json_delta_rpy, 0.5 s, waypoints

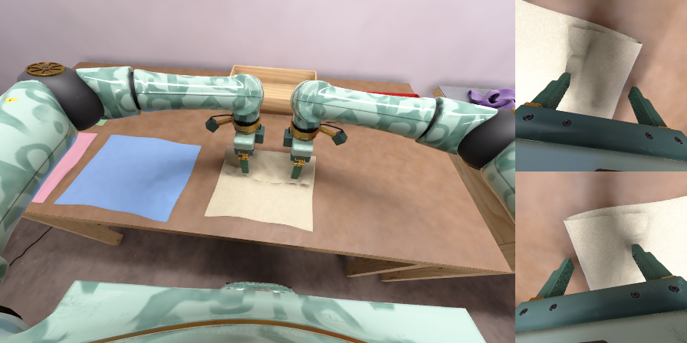R 501 -89 29, 0 -1 -100, -100 8 0, 92. L 511 54 30, -1 1 -100, 100 -7 -1, 92. Base. Camera 169 4 479, 54 3 -84, 6 -100 0

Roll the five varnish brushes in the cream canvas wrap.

{"right": {"position": {"x": -0.1, "y": 0.0, "z": -12.4}, "rotation": {"roll": 0.1, "pitch": -0.1, "yaw": 0.0}}, "left": {"position": {"x": -0.4, "y": -0.3, "z": -12.5}, "rotation": {"roll": -0.1, "pitch": -0.1, "yaw": 0.1}}}
